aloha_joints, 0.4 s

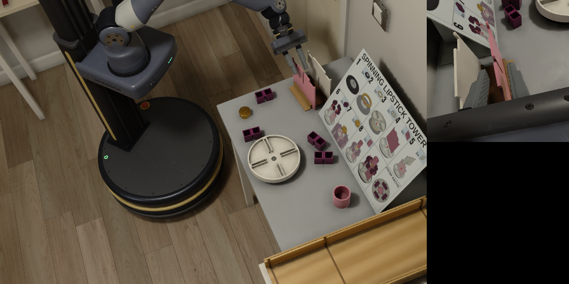R joints -34 58 70 114 -52 112, 652 204 131, 64 -43 -63, -56 -83 0, 30. Torso joints 511. Base. Camera 1237 -880 1636, -39 39 -83, 85 51 -15
[-0.589, 1.012, 1.224, 1.989, -0.902, 1.950, 0.27, 0.511, 0.000, 0.000, 0.000]

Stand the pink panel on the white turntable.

[-0.587, 1.023, 1.219, 1.982, -0.897, 1.956, 0.27, 0.511, 0.000, 0.000, 0.000]
